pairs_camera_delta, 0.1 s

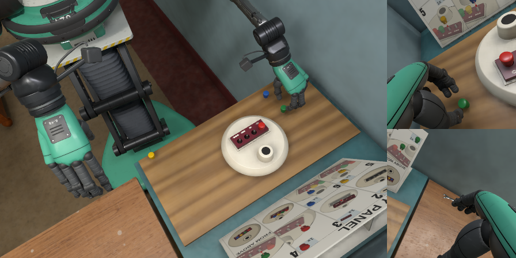R -187 61 592, 13 46 88, 38 80 -48, 96, tips 15 -12 123, 21 106 124, 4 106 125, -13 107 122, -28 104 102. L 272 -83 912, 12 47 88, -64 -64 43, 27, tips 15 -26 124, 24 -67 125, 6 -67 125, -10 -40 66, -21 -39 60. Base. Camera 863, -13 -46 -88

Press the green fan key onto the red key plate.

R: position x=+0 y=+0 z=+0 | L: position x=-1 y=+0 z=+1 rotation rx=+0.0 ry=+0.1 rz=+0.0 grip=+1 thumb thumb_x=+0 thumb_y=+0 thumb_z=+0 index index_x=+0 index_y=+0 index_z=+0 middle middle_x=+0 middle_y=+0 middle_z=+0 little little_x=+0 little_y=+0 little_z=+0 | base forward=+0 left=+0 turn_left=+0.0
